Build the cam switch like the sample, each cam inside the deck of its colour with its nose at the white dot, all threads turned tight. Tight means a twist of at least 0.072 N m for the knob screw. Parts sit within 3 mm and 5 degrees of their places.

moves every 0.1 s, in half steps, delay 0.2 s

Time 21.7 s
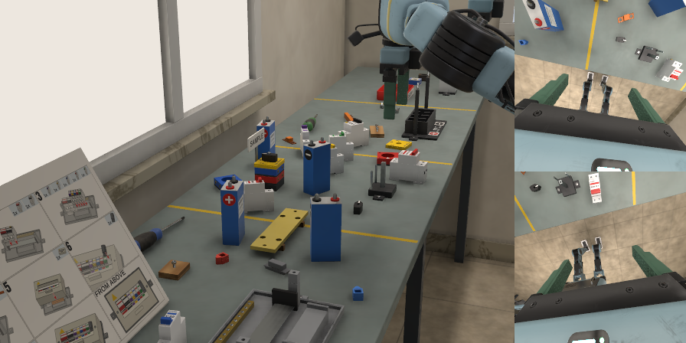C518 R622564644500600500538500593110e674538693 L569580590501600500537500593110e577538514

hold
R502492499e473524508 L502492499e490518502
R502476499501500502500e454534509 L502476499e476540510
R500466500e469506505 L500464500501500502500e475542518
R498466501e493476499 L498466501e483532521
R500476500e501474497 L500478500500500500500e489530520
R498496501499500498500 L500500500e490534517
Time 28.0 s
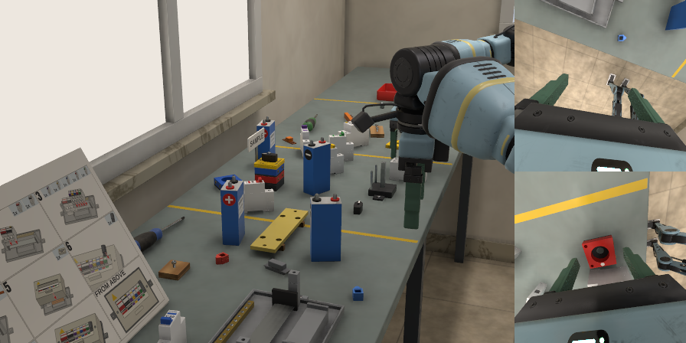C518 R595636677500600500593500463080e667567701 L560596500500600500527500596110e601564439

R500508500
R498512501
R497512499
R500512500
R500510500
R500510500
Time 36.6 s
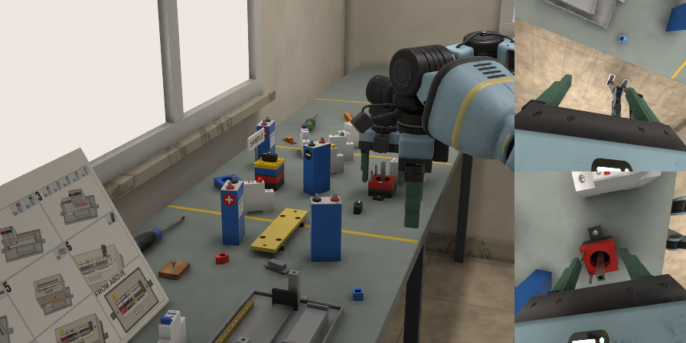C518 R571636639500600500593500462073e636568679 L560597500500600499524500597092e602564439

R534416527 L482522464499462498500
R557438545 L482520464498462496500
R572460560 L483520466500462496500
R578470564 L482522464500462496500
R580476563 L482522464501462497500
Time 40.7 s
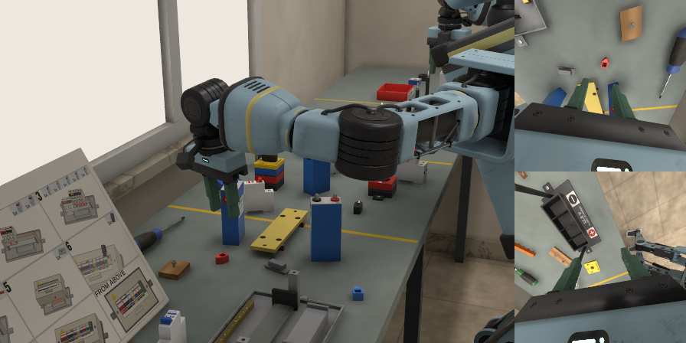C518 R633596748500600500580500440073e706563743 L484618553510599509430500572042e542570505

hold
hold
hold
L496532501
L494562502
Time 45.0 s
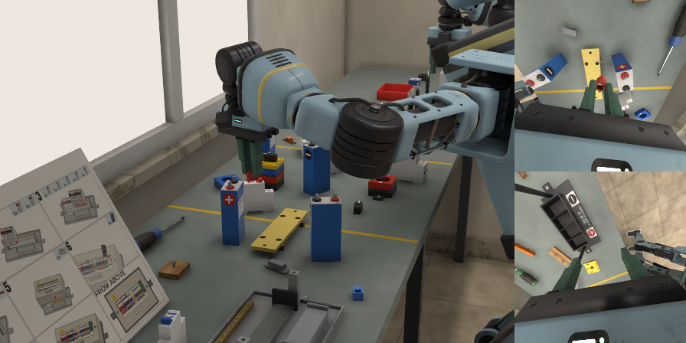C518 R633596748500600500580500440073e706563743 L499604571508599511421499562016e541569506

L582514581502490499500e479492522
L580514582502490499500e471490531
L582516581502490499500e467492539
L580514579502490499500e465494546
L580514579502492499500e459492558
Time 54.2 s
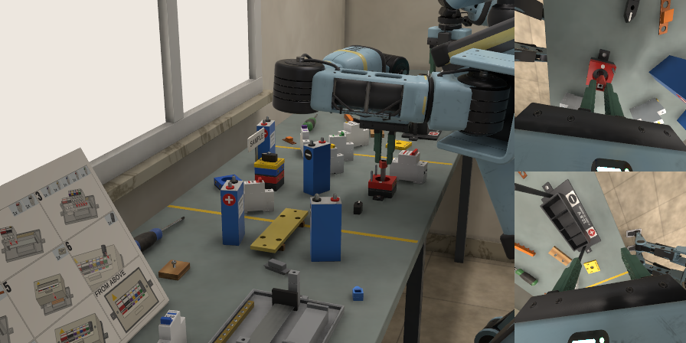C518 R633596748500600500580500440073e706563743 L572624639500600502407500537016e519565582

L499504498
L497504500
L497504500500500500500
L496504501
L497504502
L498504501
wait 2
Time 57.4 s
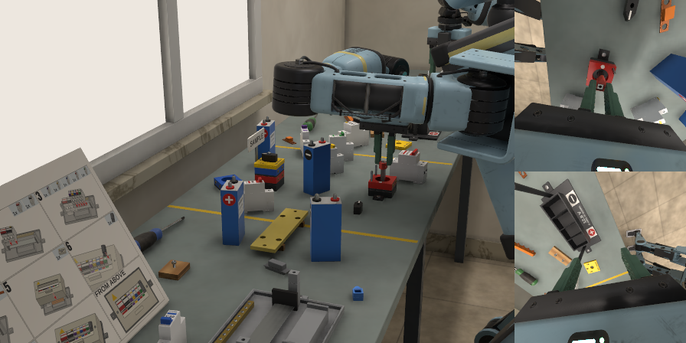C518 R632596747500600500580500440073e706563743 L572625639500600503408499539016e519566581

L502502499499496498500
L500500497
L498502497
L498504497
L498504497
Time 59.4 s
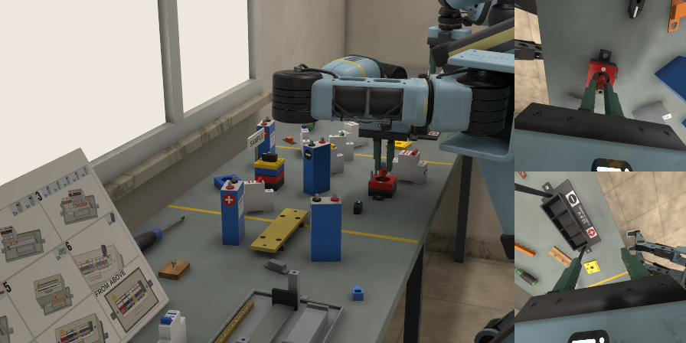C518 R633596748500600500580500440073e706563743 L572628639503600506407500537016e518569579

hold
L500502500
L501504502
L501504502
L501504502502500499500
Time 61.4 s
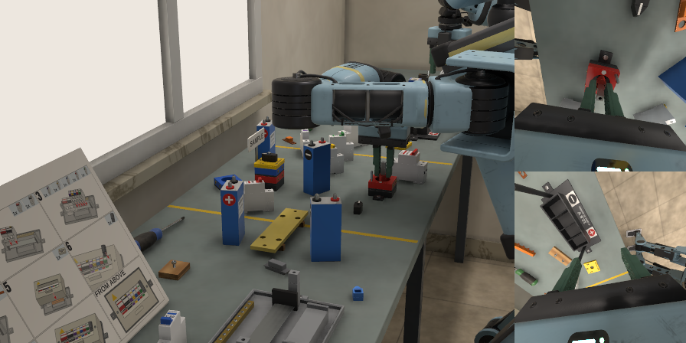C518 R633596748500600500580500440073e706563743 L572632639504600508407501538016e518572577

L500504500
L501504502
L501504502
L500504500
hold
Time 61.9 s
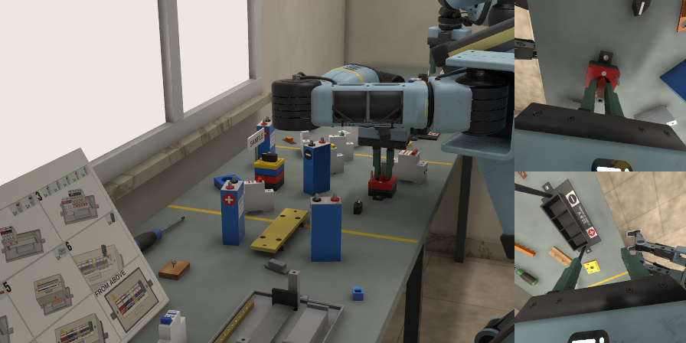C518 R633596748500600500580500440073e706563743 L572633639504600509407501537016e518572577

L500504500
L501504502501500502500
L500504503
L500504503502500499500
L500506503
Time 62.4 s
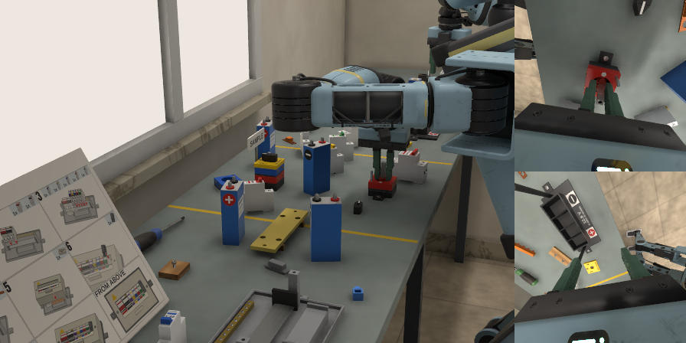C518 R633596748500600500580500440073e706563743 L572634639504600509407500538016e518573577

hold
L500506500
L500504500
hold
hold
L500500500
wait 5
L500500500500500500517
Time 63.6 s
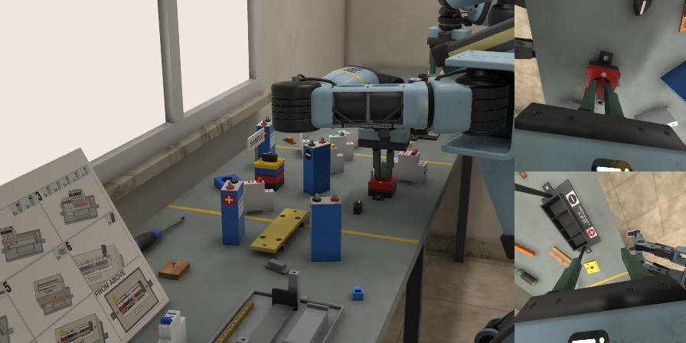C518 R633596748500600500580500440073e706563743 L572634639505599510407501538016e518573576

hold
hold
hold
hold
L500480500
L498448501
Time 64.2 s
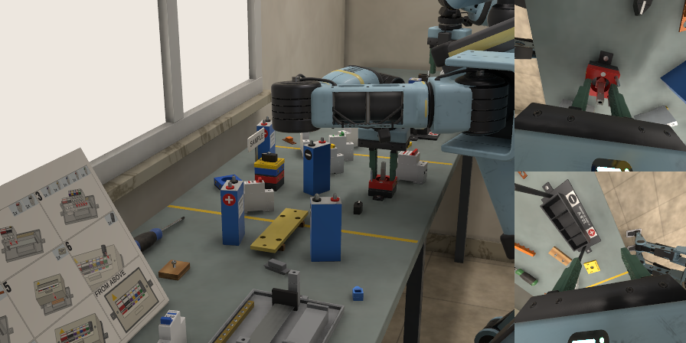C518 R633596748500600500580500440073e706563743 L572634639505599510407501538033e518573576

L494426502498492501500
L488418504498478501540
L479428506498468501540
L467444506498464501540e502460486
L457458506498462501532e502470483
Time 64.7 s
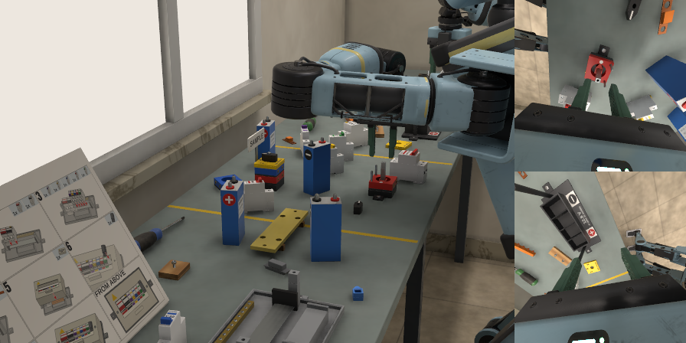C518 R633596748500600500580500440073e706563743 L570618640503599510404500528041e518565576

L448464508498460501500e501480482
L443472509497460500500e499486480
L441480509497462500500e499488480
L436486510498462501500
L436494510498462501500
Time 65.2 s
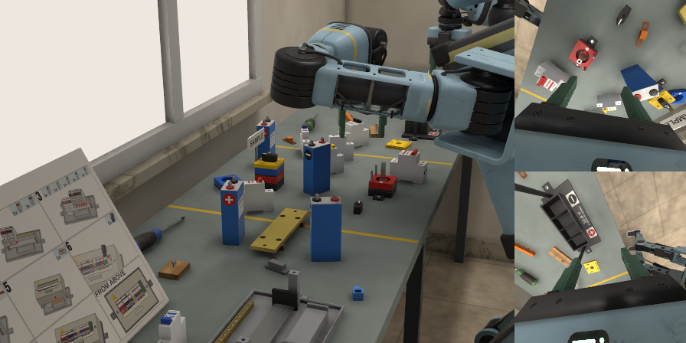C518 R633596748500600500580500440073e706562743 L558608642499600508400500492081e518558572

L435498508498460501500
L433500509498460501500
R500500500 L433500509498462501500
L433500509498462501500
L433500509500460500500
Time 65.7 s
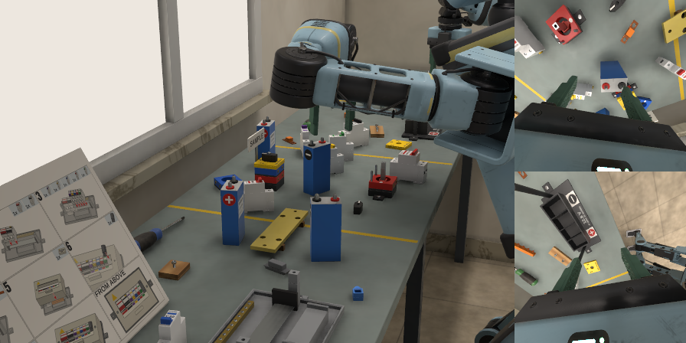C518 R633596748500600500580500440073e706562743 L540606645496600505410499457081e518558568

L436500510500462500500
L435500508497462500500e501496507
L433500509497462500500e501492512
L435500511500462500500
L435498511500460500500
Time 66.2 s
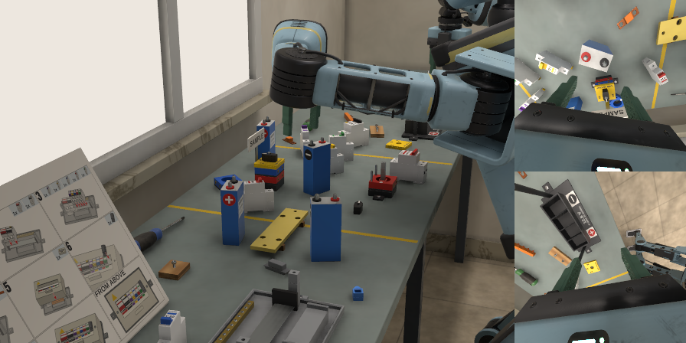C518 R633597748500600500580500440073e706562743 L522607647496600502431498428081e518558569

L435500508500460500500
L435500508500462500500
L436502510498462501500
L436502510498462501500
L436500510500462500500
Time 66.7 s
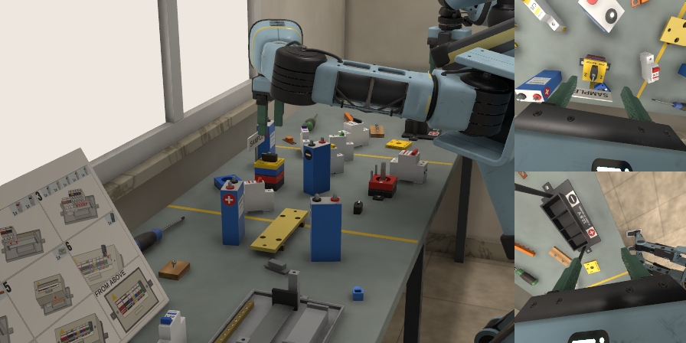C518 R633596748500600500580500440073e706563743 L505606650496600500462499408081e518558573

L436500510502460499500
L441506509500462500500
L445512508500462500500
L454522506500462500500
L464534506500462500500
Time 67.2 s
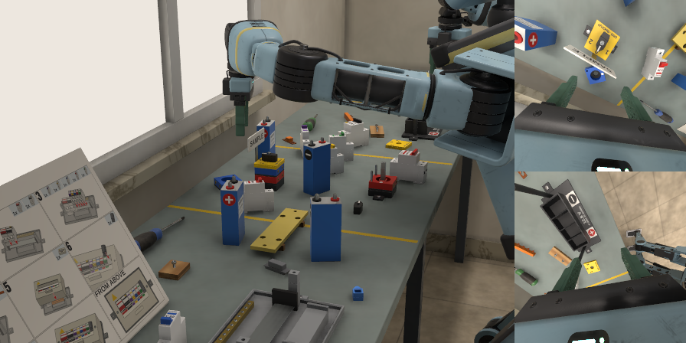C518 R633596748500600500580500440073e706563743 L489607653498600498494498400081e520559582

L475548504500462500500
L484558502502462499500
L492566499502466499500
L494568499501476502500
L496560498501488502500
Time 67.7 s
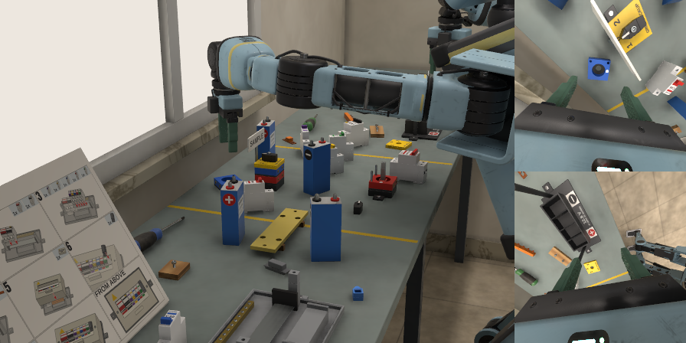C518 R633596748500600500580500440073e706563743 L481619654500600498533498405081e521564589

L499546498500496500500
L499526498
L500512500
hold
hold
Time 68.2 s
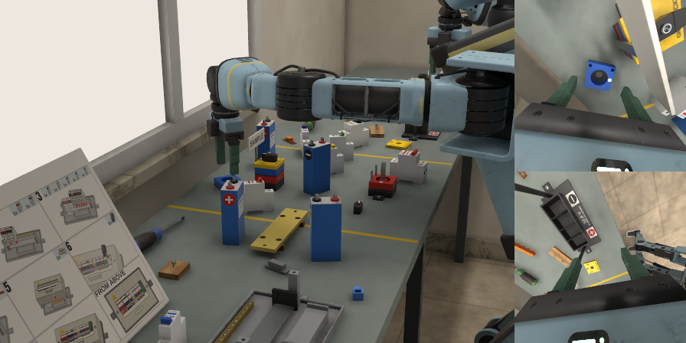C518 R633596748500600500580500440073e706563743 L480631654500600498541498409081e521571589

hold
L501502502
L501506502
L501510502
L500512500
L501512502
L501512502
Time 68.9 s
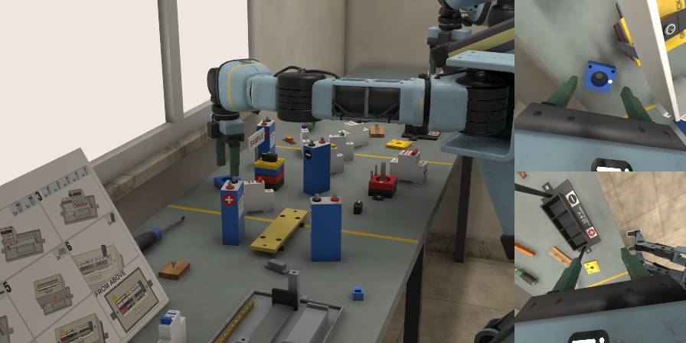C518 R633596748500600500580500440073e706563743 L480633654500600498540498409081e521572589

L501510502
L500510500
L500510500
L500512500
L500512500
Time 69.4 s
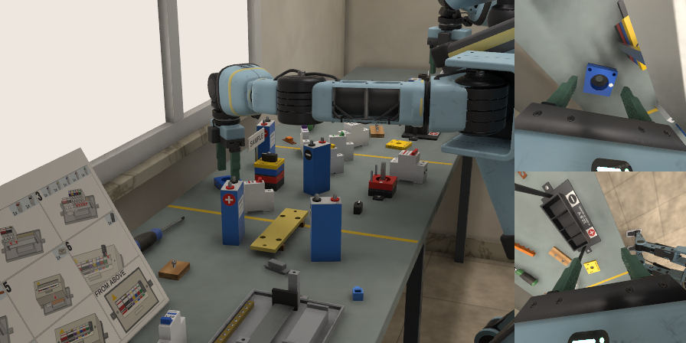C518 R633596748500600500580500440073e706563743 L480636654500600498540498409081e521574590

L500512500
L500512500
L500512500
L500510500
L500510500
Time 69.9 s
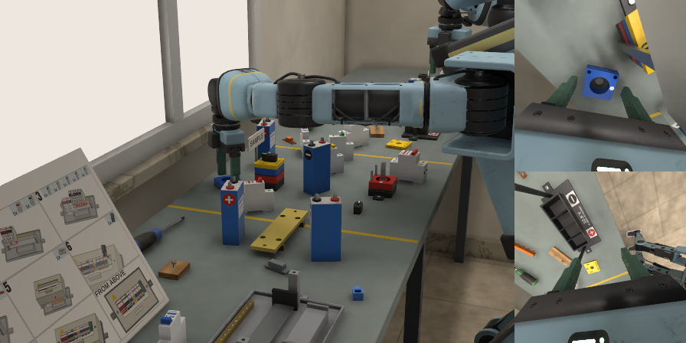C518 R633596748500600500580500440073e706563743 L480639654500600498540498409081e521575590

L500508500
L500506500
L500502500501500502460
L500500500500500500460
L500500500500500500460
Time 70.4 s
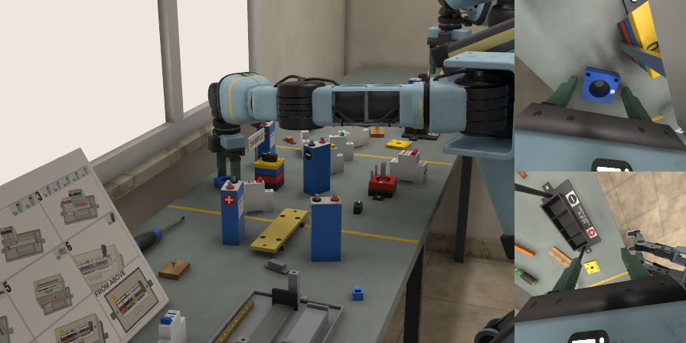C518 R633596748500600500580500440073e706563743 L480641654500600498540498409081e521576590

L501500502500500500460
L500500500500500500490
L500500500500500500490
L500500500500500500490
hold
hold
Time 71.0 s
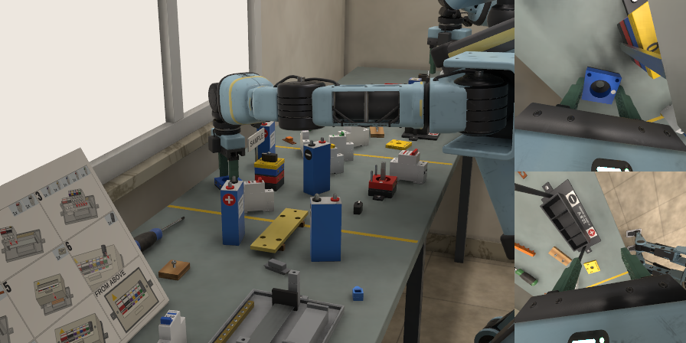C518 R633596748500600500580500440073e706563743 L480641654500600498540499409055e521576590

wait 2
L498468501
L498434501
L500404503503500500500
L503394500e499442493
L502388499
L503392500500502500500
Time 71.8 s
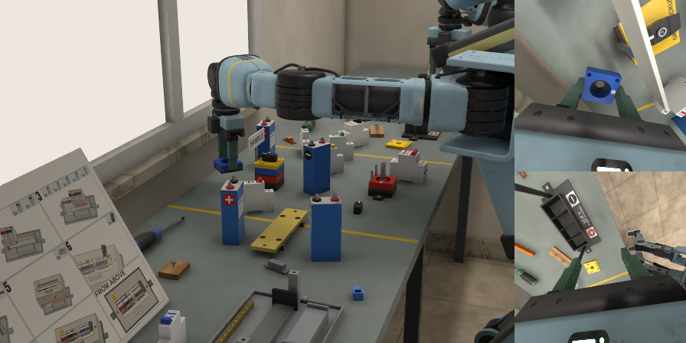C518 R633596748500600500580500440073e706563743 L480626655500600499540500408055e521571589

L513406500499514498500
L529420498499526498500
L551450493500534500500
L570476488500538500500
L586494486499538498500
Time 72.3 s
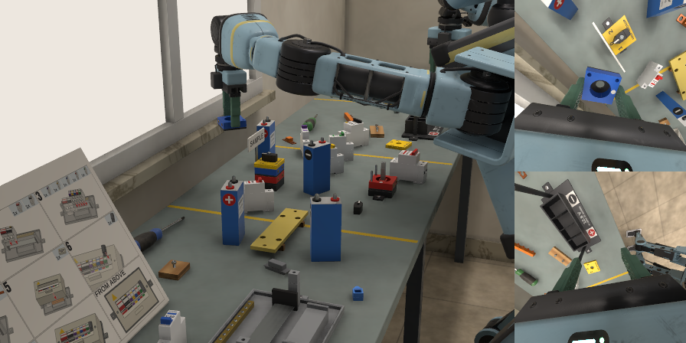C518 R633597748500600500580500440073e706562743 L485601654499600499528499404055e522557588

L591498486499538498500
L594500487500538497500
L594502487500538497500
L594504487500538497500e499492476
L596504486499538498500e499494480
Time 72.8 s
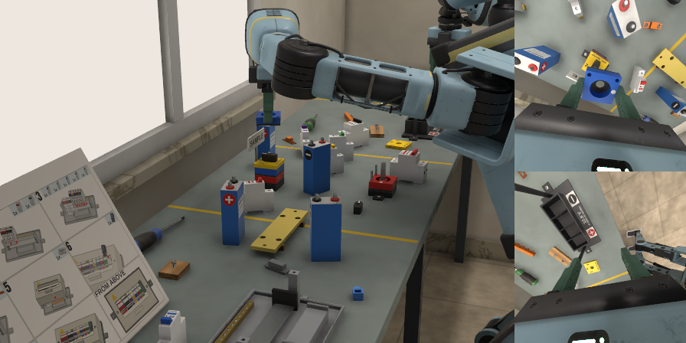C518 R633596748500600500580500440073e706562743 L508599650499600499492499400055e519555575

L594504487499538498500e499500486
L594506487499538498500e499502496
L594506487500538497500e500496497
L594506487500538497500e501498504
L593506485499538498500
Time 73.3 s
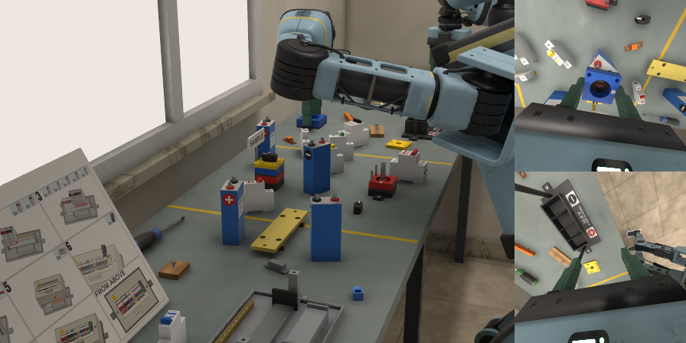C518 R633596748500600500580500440073e706562743 L530600646499600499461499408055e519554571

L591510486499540498500
L587522487499540498500
L583534488502538499500
L577546488502538499500
L570552488499536498500
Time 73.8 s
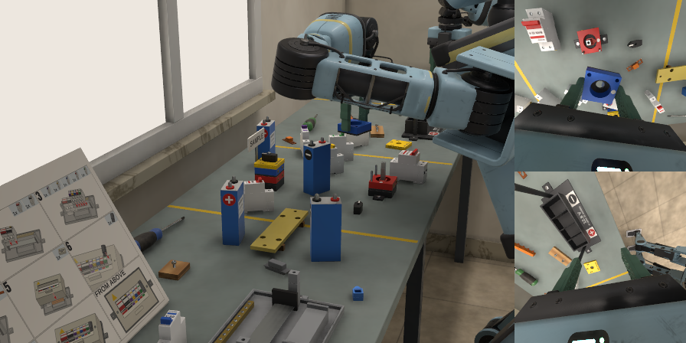C518 R633596748500600500580500440073e706562743 L557605642499600499428499430055e519555574

L555546492499528498500
L538532496500528500500e502510522
L519516498500556500500e500504510
L506504498499590498500
L500500500499604498500
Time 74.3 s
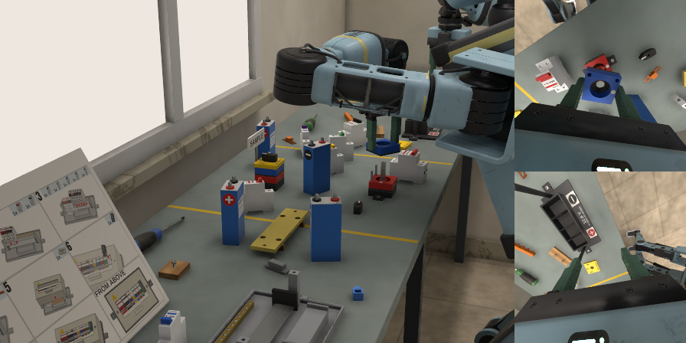C518 R633597748500600500580500440073e706562743 L572616639499600499409499458055e520560582

L500500500499610498500
L500500500500610500500
L500498500500608500500e499504498
L499500498499610498500
L500500500499610498500
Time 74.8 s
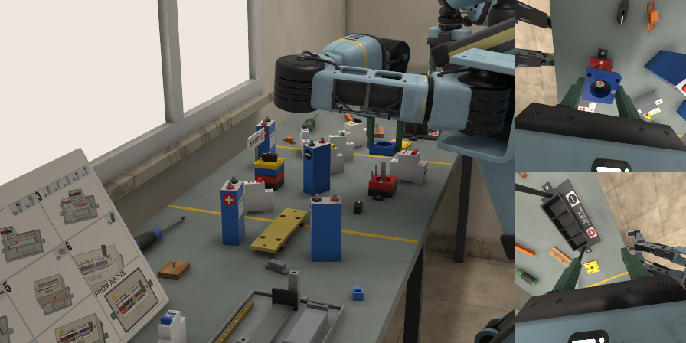C518 R633596748500600500580500440073e706563743 L572616639500600499410500543055e519564583

L500500500499610498500
L500500500500610500500e501504502
L500500500500610500500
L500500500500602500500
L500500500500564500500
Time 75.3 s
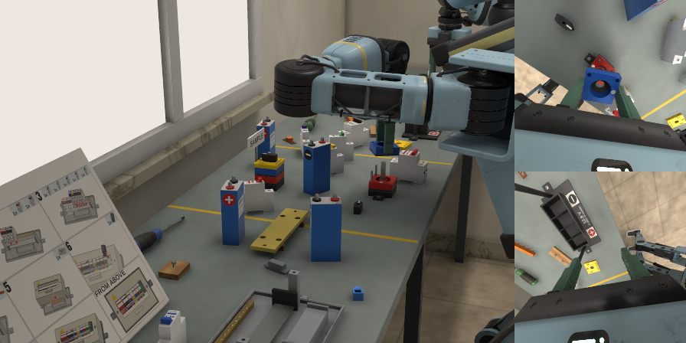C518 R633596748500600500580500440073e706562743 L572616639500600499499501600055e519566583

L500500500500524500500
hold
hold
L502520499
L502538499
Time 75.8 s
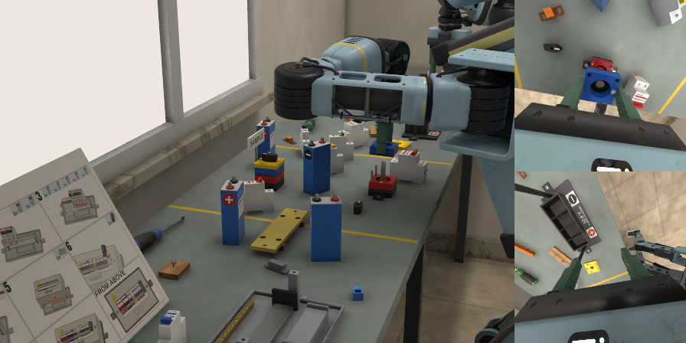C518 R633596748500600500580500440073e707562743 L572616639500600500537500593055e519567583

L502540499
L500530500
L500520500
L500512500
hold
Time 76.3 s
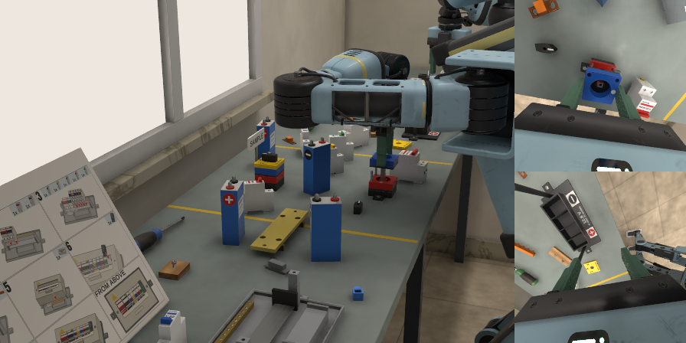C518 R633596748500600500580500440073e707562743 L572624639500600500537501593055e519572583

hold
L500500500
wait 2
L498502501
L498506501
L498508501500502500500
L498510501
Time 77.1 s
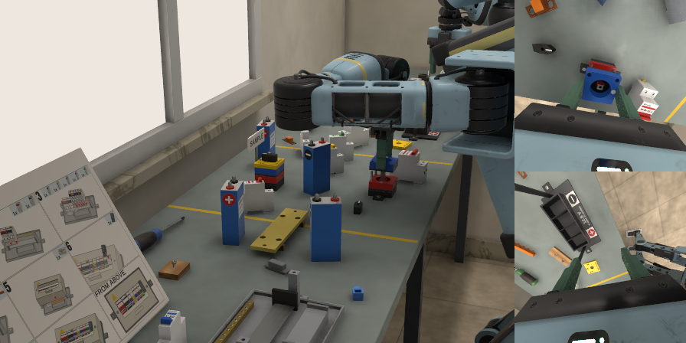C518 R633596748500600500580500440073e707562743 L572625639500600500537500593055e519573583

L500512500
L499512498
L499512498
L500510500
L500510500
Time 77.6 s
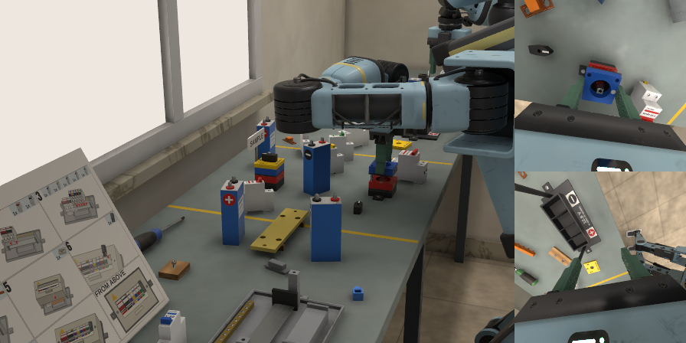C518 R633596748500600500580500440073e707562743 L572628639500600500538500593055e519575582

L500510500
L500512500
L500512500
L500510500
L500506500
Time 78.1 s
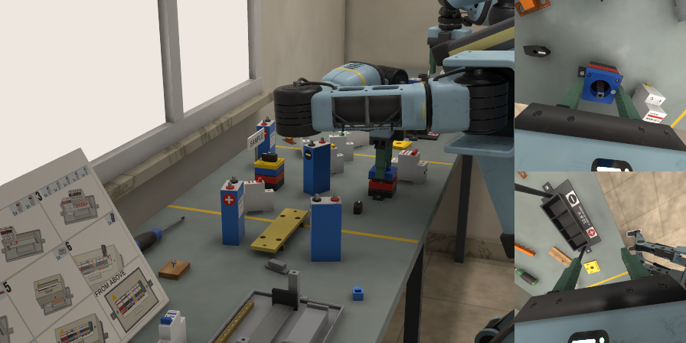C518 R633596748500600500580500440073e707562743 L572631639500600500538500593055e519577582

L500506500
hold
hold
L500500500500500500500
hold
hold
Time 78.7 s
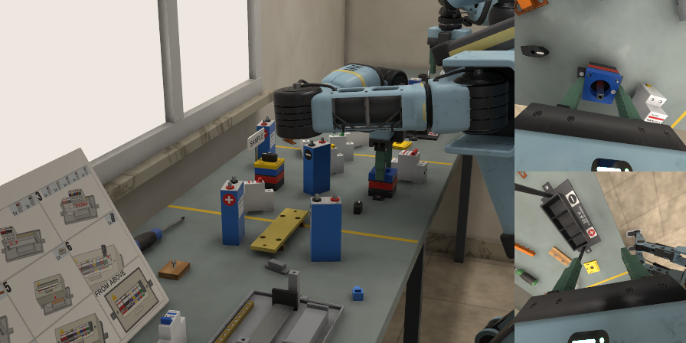C518 R633596748500600500580500440073e707562743 L572632639501600500538500593055e519577582

hold
L500500500500500500518
hold
hold
hold
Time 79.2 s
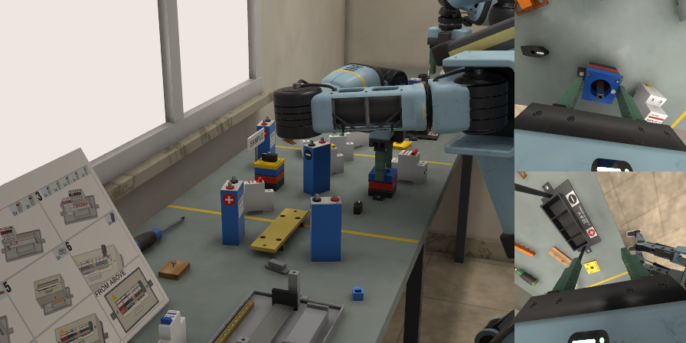C518 R633596748500600500580500440073e707562743 L572632639501600500538500593062e519577582

L500488500498500501500
L500462500
L492436496498494501500
L476424489500484500500
L456432476500472500468
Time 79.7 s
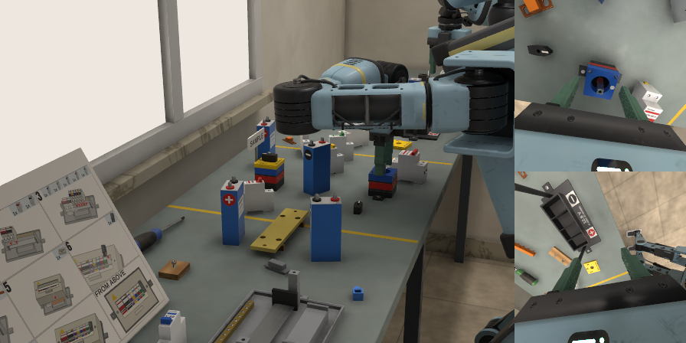C518 R633596748500600500580500440073e707562743 L572628639500600500538500593073e519575582

L432456459500466500500
L415476447500462500500
L409486440500462500500e500492388
L412488437500462500500e508492391
L415488432500462500500e517496395
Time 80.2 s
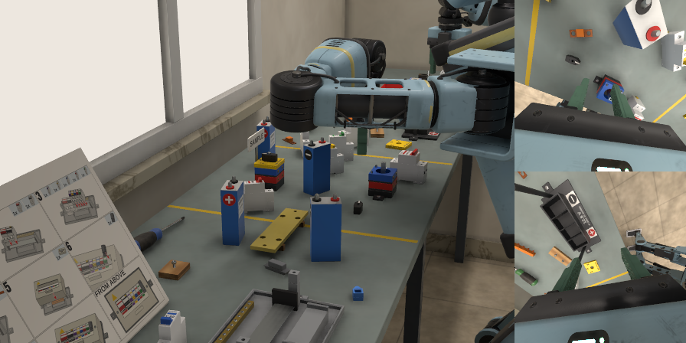C518 R633596748500600500580500440073e707562743 L558614631500600500513500599041e517568566

L419490426498462501500e522500399
L422488421498462501500e529500401
L429488416498460501500e534502401
L438488412500460500500e542498405
L447488407500462500500
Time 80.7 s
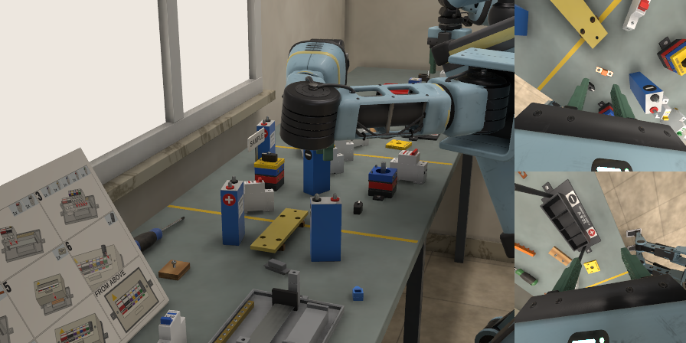C518 R633596748500600500580500440073e707562743 L535611612500600500478500598041e522567537

L455488401498462501500
L467492396498462501500
L478488395500462503500
L490490391500462500500
L501494392500462500500
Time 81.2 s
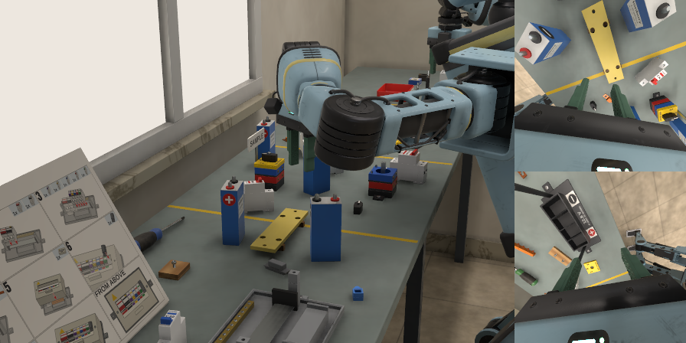C518 R632597748500600500580500440073e707562743 L520607584500600500441500581041e535568512

L510498390500462500500e588512431
L521498394498462501500
L529500395500462500500
L536506397500462500500
L541516401499462498500e617492458
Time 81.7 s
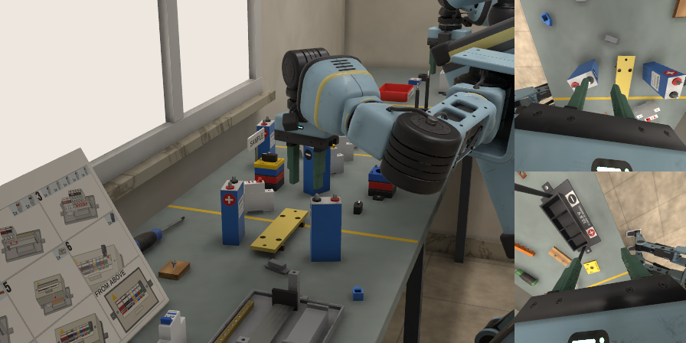C518 R633597748500600500580500440073e707562743 L522606558500600500419500558041e559570492

L547526404499462498500e620484468
L550532409498462501500e628476478
L553536412498460501500
L550546422499462498500
L540560441500464500500e585508501
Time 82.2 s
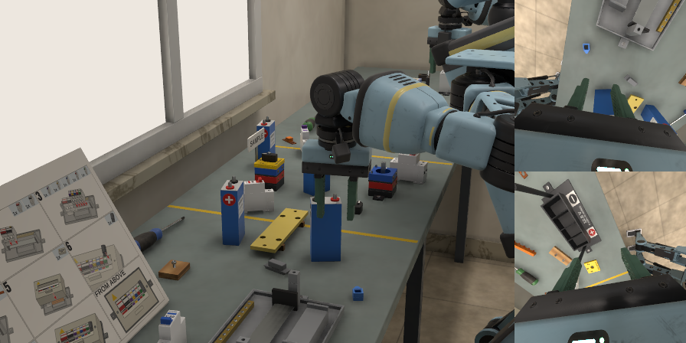C518 R632596748500600500580500440073e707562743 L534612529499600500402500522041e592568482

L528576458500468500500e557514504
L514578479500482500500e527514502
L505572493e507510499
L500554500e494508499
L500534500
